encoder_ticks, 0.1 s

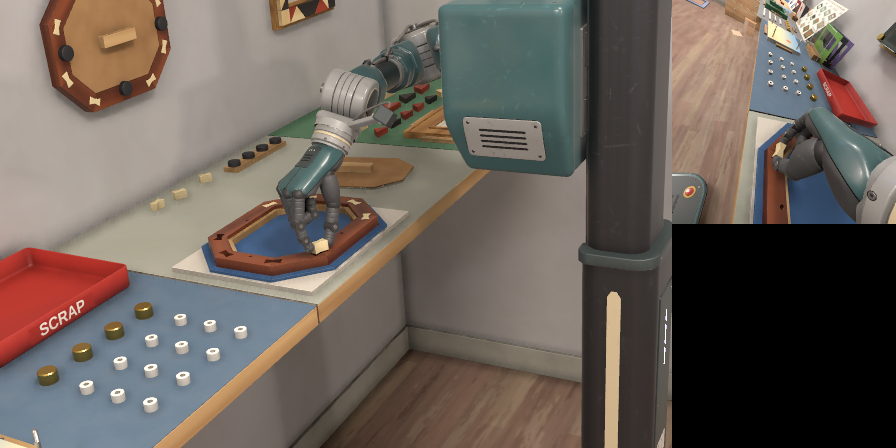R joints 71 31 -90 130 56 -54 38, 320 119 47, -12 11 -99, 37 93 6, 10, tips 15 29 125, 15 64 125, 7 45 63, -10 43 55, -22 41 51. Torso joints 676. Base. Camera -379 1159 577, 50 -78 -38, -86 -50 -9
2861,2400,1024,3530,2680,1429,2482,10,15,29,125,15,64,125,7,45,63,-10,43,55,-22,41,51,676,0,0,2048

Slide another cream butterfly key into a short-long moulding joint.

2860,2402,1021,3538,2663,1427,2478,0,16,38,122,16,56,123,7,45,63,-10,43,55,-21,41,51,676,0,0,2048
